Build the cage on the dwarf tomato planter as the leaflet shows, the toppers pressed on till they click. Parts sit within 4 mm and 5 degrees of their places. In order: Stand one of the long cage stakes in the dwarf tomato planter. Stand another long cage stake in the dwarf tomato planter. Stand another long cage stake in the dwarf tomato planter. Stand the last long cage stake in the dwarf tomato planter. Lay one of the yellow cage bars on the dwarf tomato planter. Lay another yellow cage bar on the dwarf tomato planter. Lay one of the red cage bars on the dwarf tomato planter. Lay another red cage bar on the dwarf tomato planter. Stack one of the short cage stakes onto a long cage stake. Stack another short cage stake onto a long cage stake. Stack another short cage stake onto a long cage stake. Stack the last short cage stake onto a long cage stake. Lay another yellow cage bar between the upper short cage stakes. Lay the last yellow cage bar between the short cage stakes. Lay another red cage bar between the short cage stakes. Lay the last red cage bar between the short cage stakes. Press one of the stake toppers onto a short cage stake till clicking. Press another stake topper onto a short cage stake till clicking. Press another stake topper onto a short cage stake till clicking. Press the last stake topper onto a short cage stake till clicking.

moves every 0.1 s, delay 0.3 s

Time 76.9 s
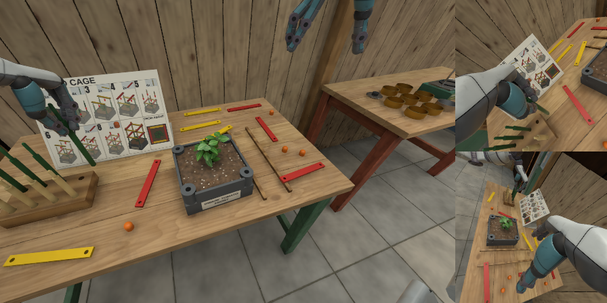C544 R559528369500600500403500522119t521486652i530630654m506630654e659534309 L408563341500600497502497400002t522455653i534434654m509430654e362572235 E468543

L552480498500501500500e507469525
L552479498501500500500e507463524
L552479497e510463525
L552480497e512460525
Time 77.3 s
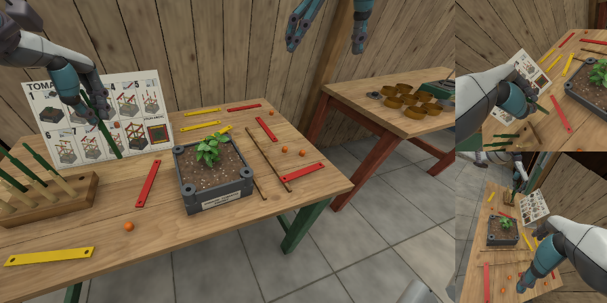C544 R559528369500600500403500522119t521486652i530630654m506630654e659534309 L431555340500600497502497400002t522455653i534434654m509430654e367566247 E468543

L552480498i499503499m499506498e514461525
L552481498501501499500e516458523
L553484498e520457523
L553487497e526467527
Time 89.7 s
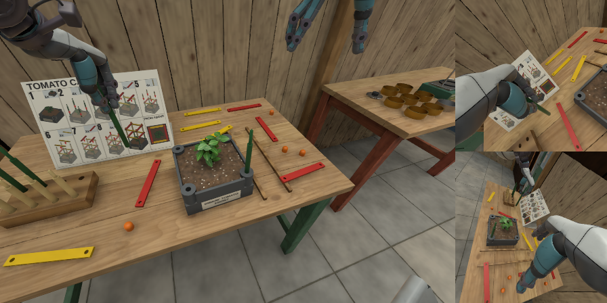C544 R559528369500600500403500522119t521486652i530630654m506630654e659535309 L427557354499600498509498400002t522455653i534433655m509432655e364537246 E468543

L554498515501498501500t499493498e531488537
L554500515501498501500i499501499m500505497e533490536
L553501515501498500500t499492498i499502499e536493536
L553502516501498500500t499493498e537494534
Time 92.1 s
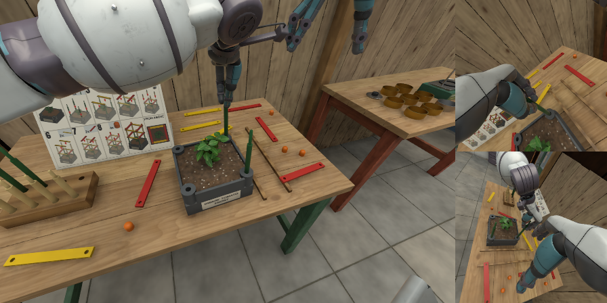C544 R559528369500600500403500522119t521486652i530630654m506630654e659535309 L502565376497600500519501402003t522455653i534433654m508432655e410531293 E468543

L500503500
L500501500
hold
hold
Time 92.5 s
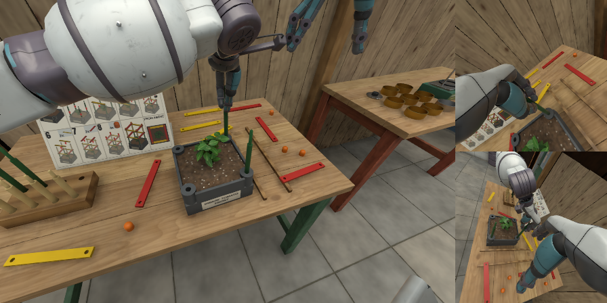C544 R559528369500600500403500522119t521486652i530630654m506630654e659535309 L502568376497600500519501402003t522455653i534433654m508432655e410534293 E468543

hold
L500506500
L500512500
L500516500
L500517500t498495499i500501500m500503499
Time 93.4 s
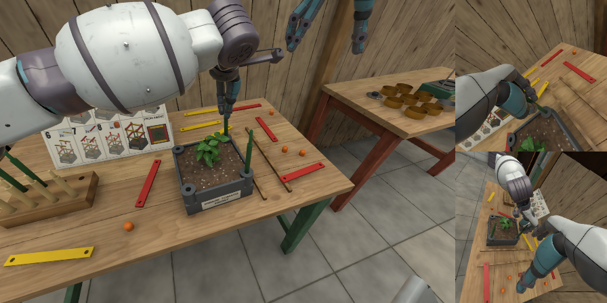C544 R559528369500600500403500522119t521486652i530630654m506630654e659535309 L502574376497600500519501402003t522455653i534433654m508432655e410538292 E468543

Lt500501500i500498500
Lt500503500i500496500m500497500
Lt500507500i500490500m500491500
Lt500509500i500488500m500488500
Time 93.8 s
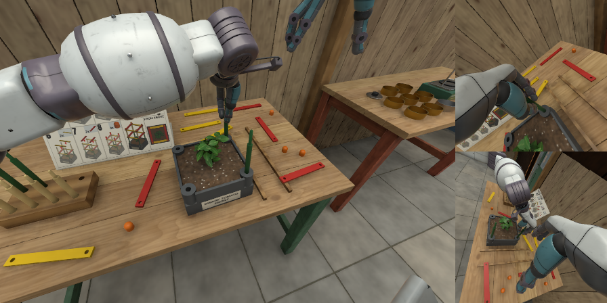C544 R559528369500600500403500522119t521486652i530630654m506630654e659535309 L502578376497600500519501402006t522457653i534432654m509430655e409538292 E468543

Lt500511500i500488500m500488500
Li500491500m500491500
Lt500504500
hold
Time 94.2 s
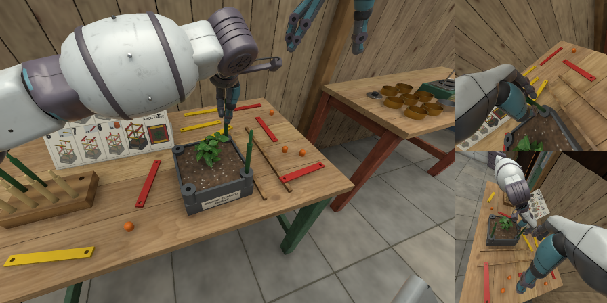C544 R559528369500600500403500522119t521486652i530630654m506630654e659535309 L502578376497600500519501402016t522462653i534425654m509424654e409538292 E468543

hold
L500487500
L500473500
L500458500e504477501
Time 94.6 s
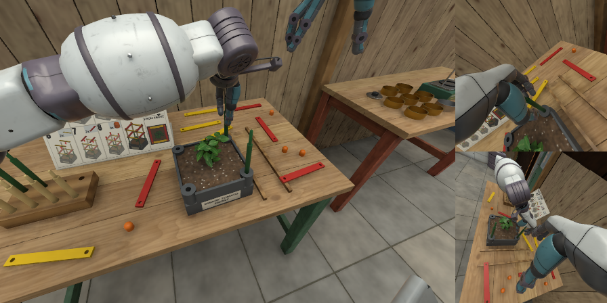C544 R559528369500600500403500522119t521486652i530630654m506630654e659535309 L502578376497600500519501402036t521470653i534414654m509413654e409538292 E468543

L498451499e504471500
L489450497500501500500e493473493
L476457493500502500500e483479487
L462471489499504500500e470492480
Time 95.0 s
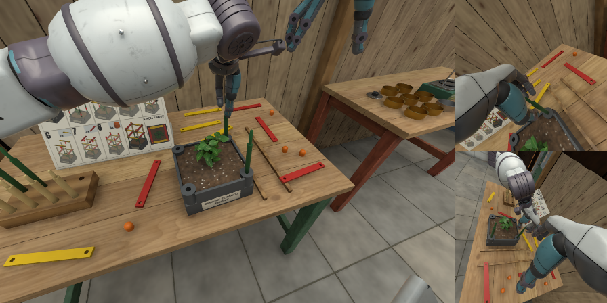C544 R559528369500600500403500522119t521486652i530630654m506630654e659535309 L502568376497600500519501402037t521470653i534414654m509413654e410533292 E468543

L452485486499505499500e461502474
L447493486499506499500e458507470
L447493485499506500500e460505468
L448495484499506500500e462507467
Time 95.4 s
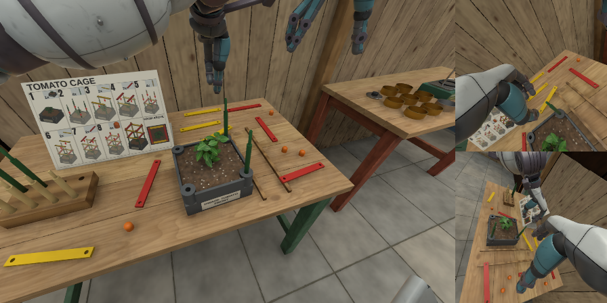C544 R559528369499600500403499522119t521486652i530630654m506630654e659535309 L492550373497600501516501401036t521470653i534414654m509413654e403525288 E468543

L449496485499505499500e464509466
L448498485499505499500e466511465
L447499485499506500500e468508463
L447502484498506500500
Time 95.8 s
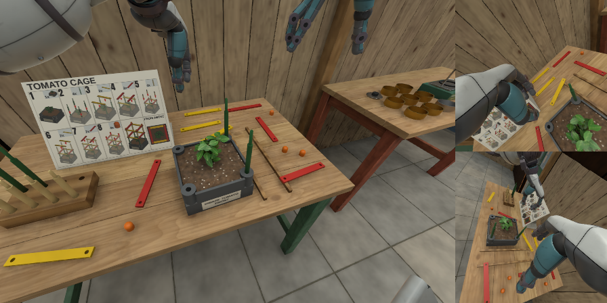C544 R559528369499600500403499522119t521486652i530630654m506630654e659535309 L470547367497600501507501400036t521470653i534414654m509413654e386527274 E468543

L448502485499505499500
L448503485499505499500
L447504485499506500500
R500500500 L447504485499506500500e480508464
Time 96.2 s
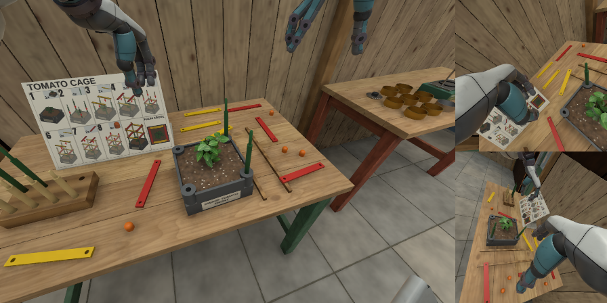C544 R559528369499600500403499522119t521486652i530630654m506630654e659535309 L447547360498600500498500400036t521470653i534414654m509413654e372532258 E468543

L448506485499505500500e482508465
L449506484499505499500e484509465
L449508484499506499500e486510466
L448510485499506500500e488510468
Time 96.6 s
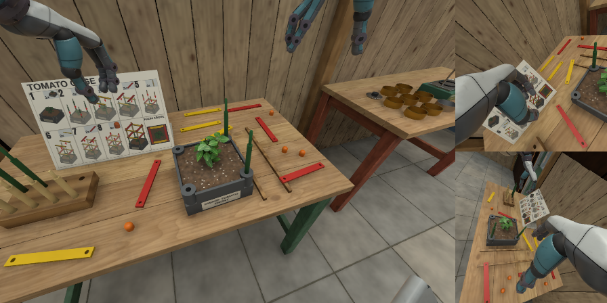C544 R559528369499600500403499522119t521486652i530630654m506630654e659535309 L428548354498600499491499400036t521470653i534414654m509413654e361538242 E468543

L448513485499505500500e490511470
L449512486499505500500e492510473
L449512485499505500500e493509474
L449513485499505500500e494508476
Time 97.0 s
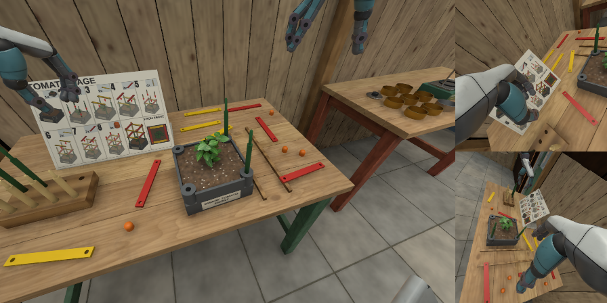C544 R559528369500600500403499522119t521486652i530630654m506630654e659535309 L403551347499600498481498402036t521470653i534414654m509413654e355542227 E468543

L450513485499505499500e495507478
L452516486499505500500e496507479
L457521487500505500500
L471524491
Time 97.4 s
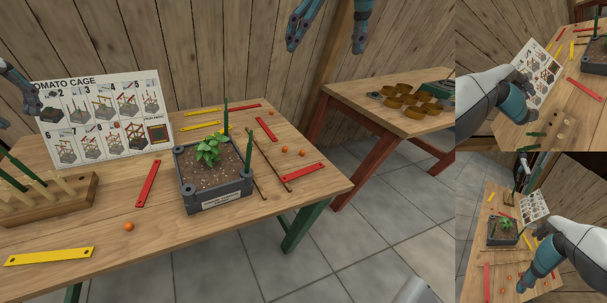C544 R559528369500600500403499522119t521486652i530630654m506630654e659535309 L380557340499600498474498404036t521470653i534414654m509413654e352546216 E468543

L486523496499501500500
L496514499
hold
L501500500
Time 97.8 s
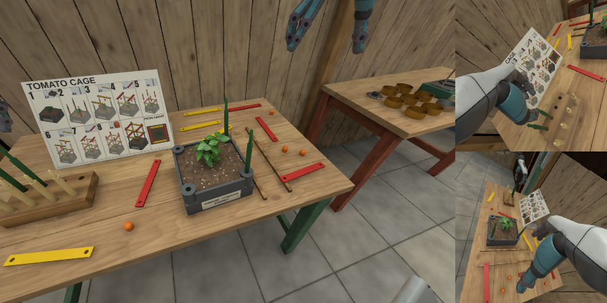C544 R559528369500600500403500522119t521486652i530630654m506630654e659535309 L363565335500600498467498406036t521470653i534414654m509413654e351550208 E468543

hold
hold
hold
hold
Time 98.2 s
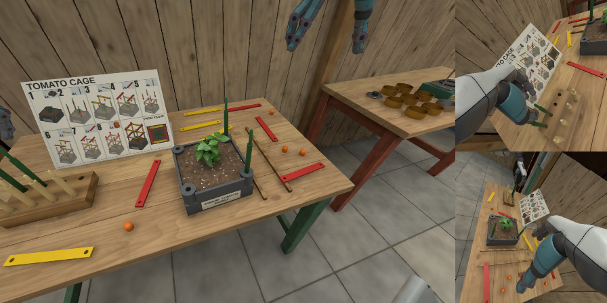C544 R559528369500600500403500522119t521486652i530630654m506630654e659535309 L362568335499600497467497406036t521470653i534414654m509413654e351551208 E468543

L500513500
L500527500
L500538500
L500540500501500500500t500498500m500501500e500512491
L499535500t500495500i499504500m500505500e500510492
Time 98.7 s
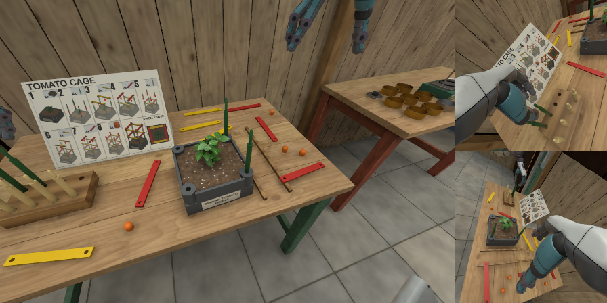C544 R559528369500600500403500522119t521486652i530630654m506630654e659535309 L362570335499600497467497406036t521470653i534414654m509413654e351552207 E468543

L499524500
L500512500t500496500m500505500
L501504500t500496500i500503500m500505500
Li500503500m500505500
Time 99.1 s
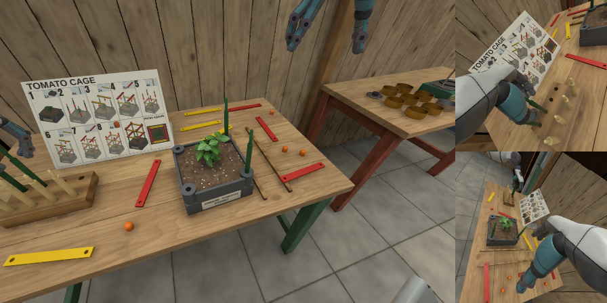C544 R559528369500600500403500522119t521486652i530630654m506630654e659535309 L362586335499600497467497406034t521469653i534415654m509415654e351557204 E468543

L500500499t500497500i500503500m501505500
Lt500496500i500504500m501505500
L500500500m500505500
Lt500496500i500504500m500505500
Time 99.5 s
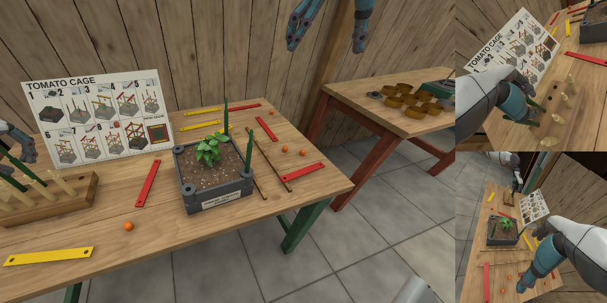C544 R559527369500600500403500522119t521486652i530630654m506630654e659535309 L362589335499600498467497406023t522463653i533419654m509421654e351559204 E468543

L500499500t500496500i500504500m500505500
L500494500t500496500m500505500
L500488500t499496500i500504500m500505500
L500480500t499496500i500504500m500505500
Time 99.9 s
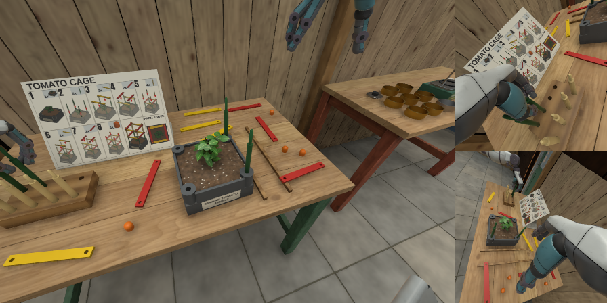C544 R559527369500600500403500522119t521486652i530630654m506630654e659535309 L362589335499600498467497406015t522460653i533423654m509427655e351559203 E468543

L500475500t499500500i500504500
L500476501t500497499i500500499m500501499
L500482501t501493498i500501499m499502498
L500491500t502489497i499502499m499503498
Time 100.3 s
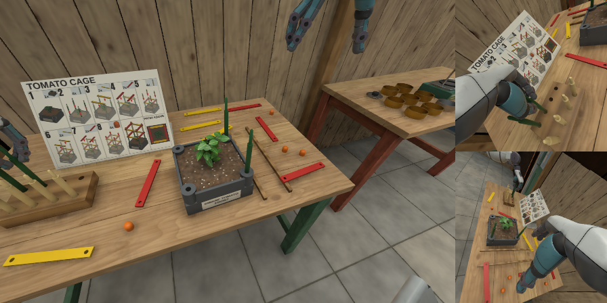C544 R559528369500600500403500522119t521486652i530630654m506630654e659535309 L362584335499600498467498406005t521456654i534427655m509433655e351557204 E468543

Lt501491497
Lt501494498i499505498
Lt500497499i499506498m500501500
hold
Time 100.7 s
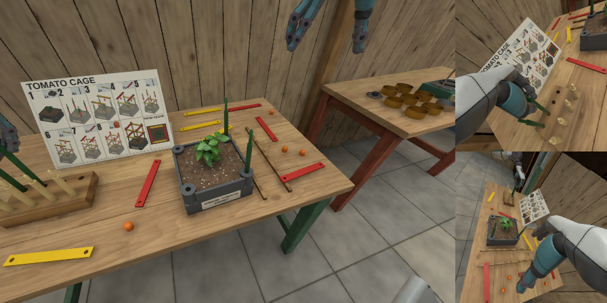C544 R559528369500600500403500522119t521486652i530630654m506630654e659535309 L362577335499600498467498406002t522453653i534427654m509435654e351555206 E468543

Lt501496499i499505499
Lm500499500
hold
L500498500
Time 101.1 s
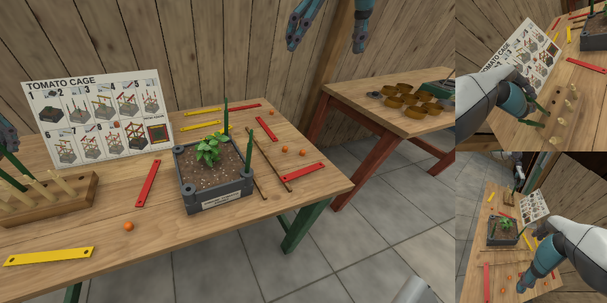C544 R559528369500600500403500522119t521486652i530630654m506630654e659535309 L362576335499600498467497406001t521453653i534427654m508436654e351555206 E468543

L503488500
L509475499e499487502
L522466497500501500500
L534463496
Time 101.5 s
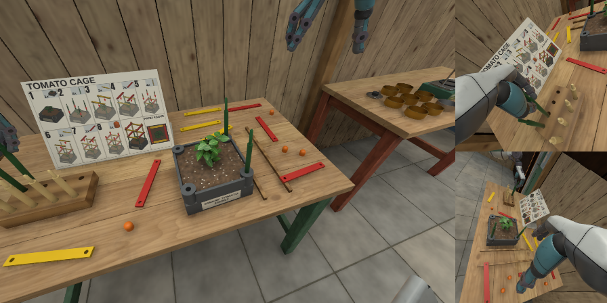C544 R559528369500600500403500522119t521486652i530630654m506630654e659535309 L362576335499600498467497406001t521453653i534427655m508436653e351555206 E468543

L540462496500501499500
L542464496t501494498i499506498
L545470495501501499500t501493498m500501500
L548476494501501499500i499507498e501488507
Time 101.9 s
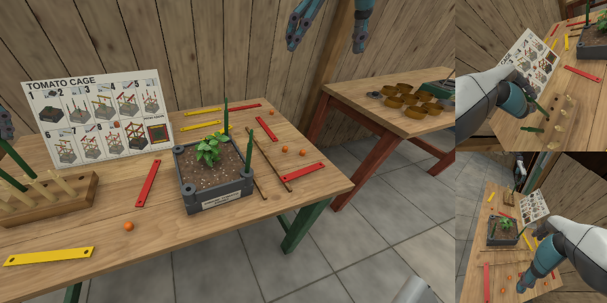C544 R559527369500600500403500522119t521486652i530630654m506630654e659535309 L371564334499600498466498406001t521453653i534427655m508436653e351549208 E468543

L552485493500501499500e501490507
L554493494500502499500e502495510
L555501494500502498500t502493498e502500510
L554504494
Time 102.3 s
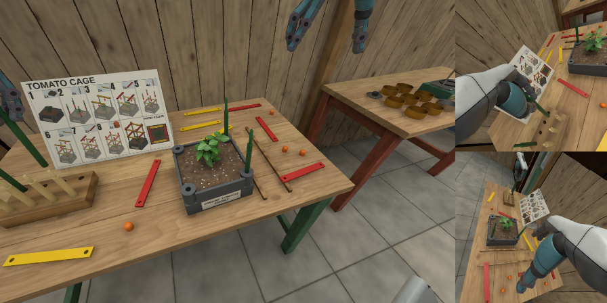C544 R559528369500600500403500522119t521486652i530630654m506630654e659535309 L390551331500600499465499406001t521453652i534427655m508436654e351544211 E468543

L555506493501501498500
L555506493
L555506493500502499500
L555505494500502499500e507497524
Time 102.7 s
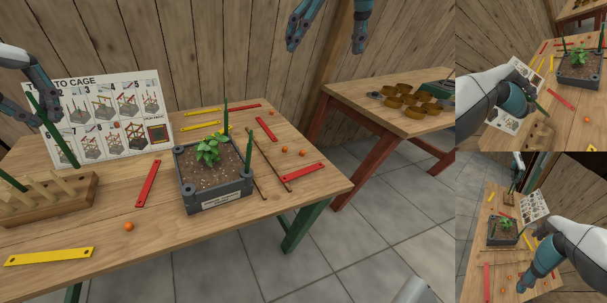C544 R559528369500600500403500522119t521486652i530630654m506630654e659535309 L410550329501600499463499407001t521453652i534428655m508436654e352543216 E468543

L555505494e507496524
L554505493501501498500e510498527
L555506493501502498500e511499529
L555507493i498507497
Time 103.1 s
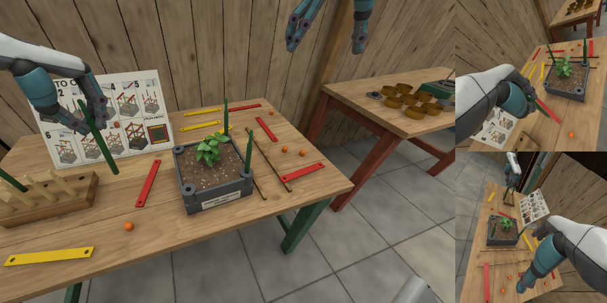C544 R559528369500600500403500522119t521486652i530630654m506630654e659535309 L437553326502600500462501408001t521453652i534428655m508436654e355543225 E468543

L554508494501501499500
L549511494501501499500
L533517495500501499500
L515520497500501499500
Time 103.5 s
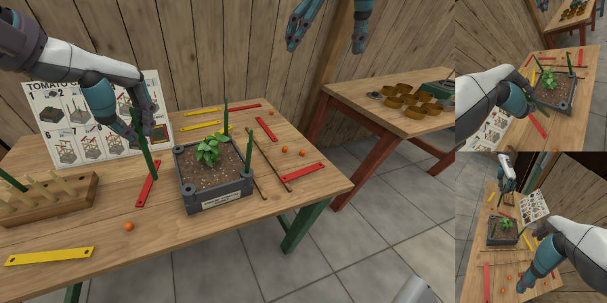C544 R559528369500600500403500522119t521486652i530630654m506630654e659535309 L461555323503600501460502408000t521453652i534428655m508436654e360542238 E468543

L504514499
Lt502495499i499505499m501499501
hold
hold
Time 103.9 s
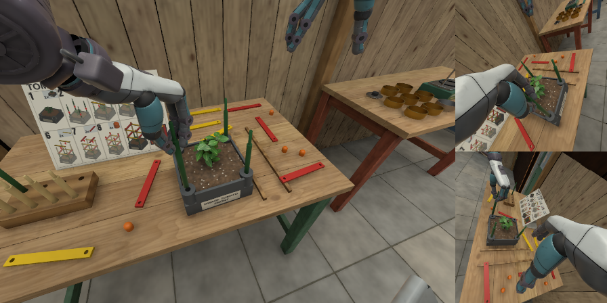C544 R559528369500600500403500522119t521486652i530630654m506630654e659535309 L476562321504600501459503409000t521453652i533428654m508437653e364544248 E468543

Li499506498
hold
hold
L499505500502500499500
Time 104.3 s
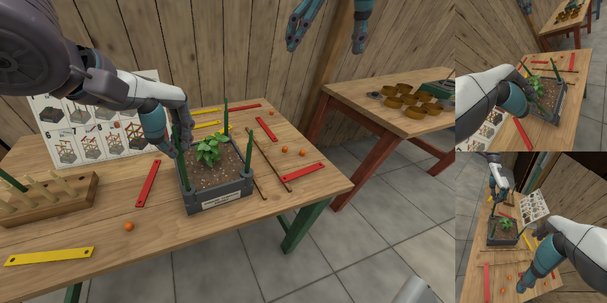C544 R559528369500600500403500522119t521486652i530630654m506630654e659535309 L476563321505600501459503409001t522453653i534427655m509436654e365546248 E468543

L498510500503500498500e495508490
L498511499502500499500
L499508499
L500507500
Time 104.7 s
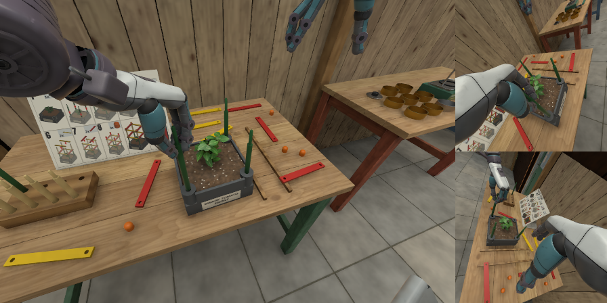C544 R559528369500600500403500522119t521486652i530630654m506630654e659535309 L476564321505600503459504409001t522453653i534427655m509436654e364546247 E468543

L500507500
L500505500
hold
hold
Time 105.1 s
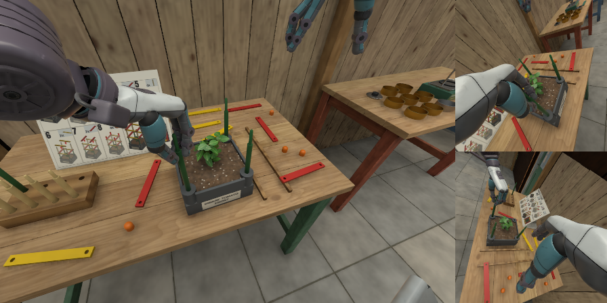C544 R559528369500600500403500522119t521486652i530630654m506630654e659535309 L476567321506600504459506409001t522453653i534427655m509436654e363549245 E468543

hold
hold
L500509500
L500519500t501497499i499504498
L500522500t500499500i500501500
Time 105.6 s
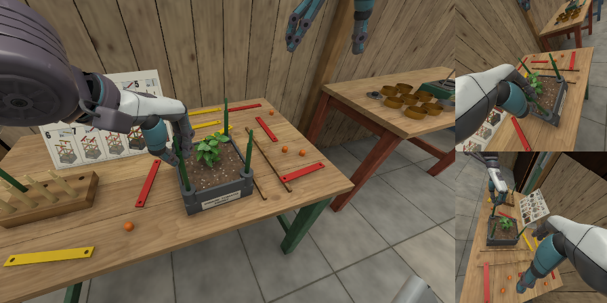C544 R559528369500600500403500522119t521486652i530630654m506630654e659535309 L475569321506600504459506409001t522453653i534427655m509436654e363550245 E468543

L500517500t500501500i500499500
L500510500m500499500
Lt500501500i500499500m500498500
Lt500501500
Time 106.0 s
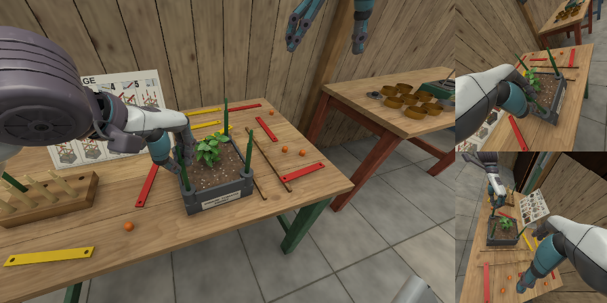C544 R559528369500600500403500522119t521486652i530630654m506630654e659535309 L476576321506600504459506409002t522454653i534426655m509436654e363554244 E468543

Lt500503500i500497500m500496500
Lt500507500i499493499m500489500
Lt500510500i499490499m500484500
Lt500512500i500490500m500484500
Lt500510500i500492500m500489500
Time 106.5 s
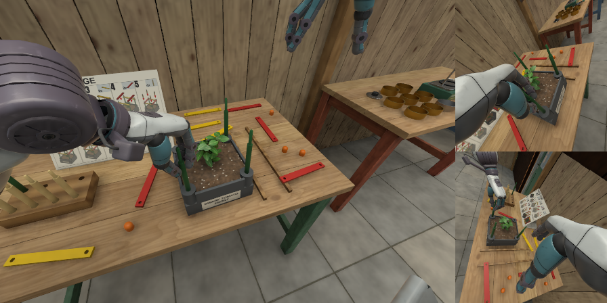C544 R559528369500600500403500522119t521486652i530630654m506630654e659535309 L475578321506600504459506409006t521456653i534425655m509434654e363556243 E468543

Lt500506500i500497500
Lt500502500
Li500502500
hold
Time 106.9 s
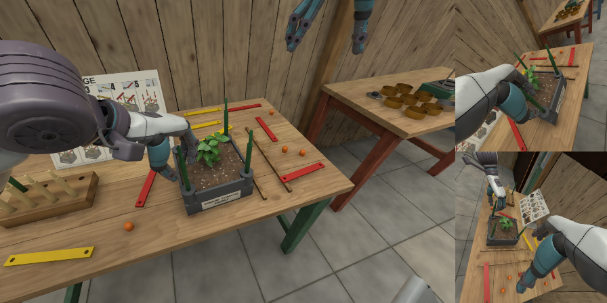C544 R559528369500600500403500522119t521486652i530630654m506630654e659535309 L475578321506600504459506409033t521468653i534413654m509416654e363556243 E468543

hold
hold
L500487500
L500472500e499481504
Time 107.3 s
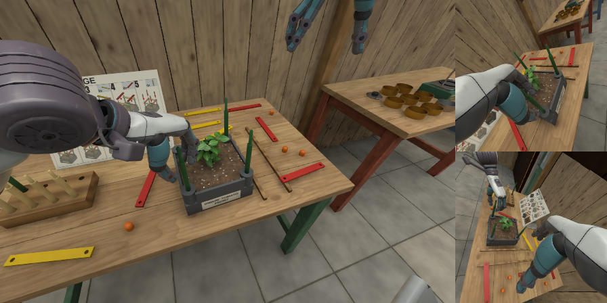C544 R559528369500600500403500522119t521486652i530630654m506630654e659535309 L475578321506600504459506409036t521470653i533413654m509414654e363556243 E468543

L500458500e500471506
L497451500e500470505
L486451501500499500500e497473497
L472458503499498500500e492478486
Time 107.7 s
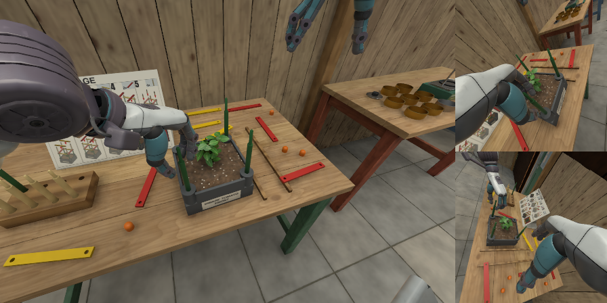C544 R559528369500600500403500522119t521486652i530630654m506630654e659535309 L475572321506600504459507409036t521470653i533414654m509414654e363552244 E468543

L457473504499497500500e488486474
L448485505499497501500e485498468
L444493504499497501500e486503466
L445494504499497501500e487501466
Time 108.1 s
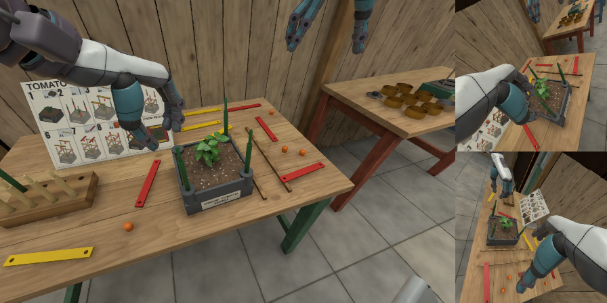C544 R559528369500600500403500522119t521486652i530630654m506630654e659535309 L471554321506600505460507409036t521470653i533414654m509414654e361540242 E468543

L445495505499497501500
L445497505498496501500
L445500505498496501500
L445502504499497501500
